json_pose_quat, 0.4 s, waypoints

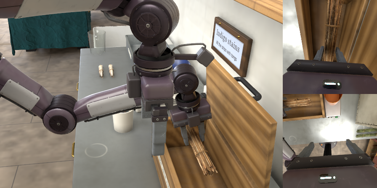R 503 -98 417, 0 0 -100, 0 -100 0, 110. L 683 152 192, 21 0 -98, 98 0 21, 39. Camera 408 -570 749, 14 87 -47, 99 -15 1
{"right": {"position": [0.503, -0.098, 0.417], "rotation": [0.000, 1.000, 0.000, 0.000], "gripper": 0.110}, "left": {"position": [0.683, 0.152, 0.192], "rotation": [0.074, 0.703, 0.704, 0.076], "gripper": 0.039}}

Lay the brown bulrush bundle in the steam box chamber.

{"right": {"position": [0.503, -0.098, 0.416], "rotation": [0.001, 1.000, 0.000, -0.001]}, "left": {"position": [0.692, 0.153, 0.090], "rotation": [0.051, 0.705, 0.706, 0.051], "gripper": 0.020}}
